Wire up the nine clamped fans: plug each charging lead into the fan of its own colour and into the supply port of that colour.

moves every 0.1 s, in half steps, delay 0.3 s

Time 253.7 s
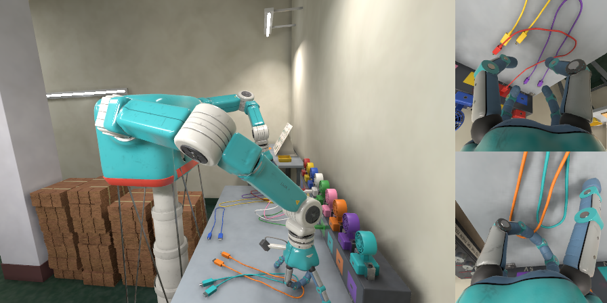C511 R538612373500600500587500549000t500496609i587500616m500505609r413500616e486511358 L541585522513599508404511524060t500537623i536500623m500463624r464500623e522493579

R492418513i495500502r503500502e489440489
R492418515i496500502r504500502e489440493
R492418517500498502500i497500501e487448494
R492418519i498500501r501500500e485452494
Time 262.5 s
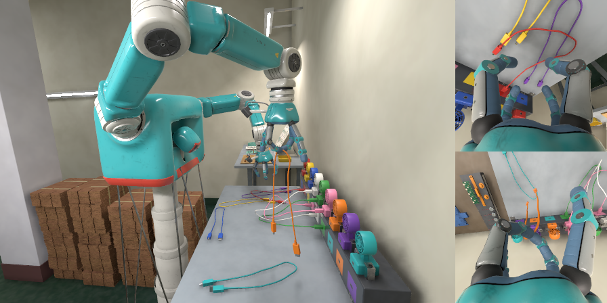C511 R530530392499600501587500549000t500497609i575500622m500504609r425500622e470463354 L541585522513599508404511524060t500537623i536500623m500463624r464500623e522493578

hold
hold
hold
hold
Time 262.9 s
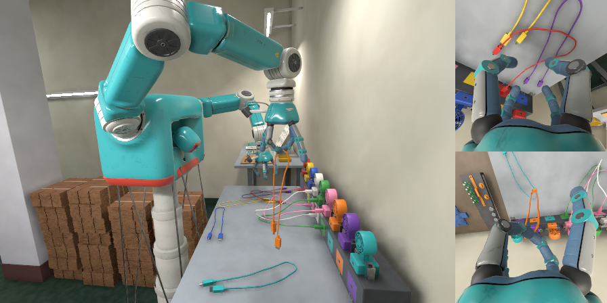C511 R530530392499600501587500549000t500497609i575500622m500504609r425500622e470463354 L541585522513599508404511524060t500537623i536500623m500463624r464500623e522493578

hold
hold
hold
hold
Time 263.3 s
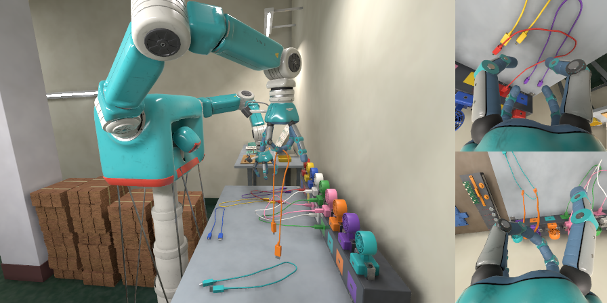C511 R530530392499600501587500549000t500497609i575500622m500504609r425500622e470463354 L541585522513599508404511524060t500537623i536500623m500463624r464500623e522493578

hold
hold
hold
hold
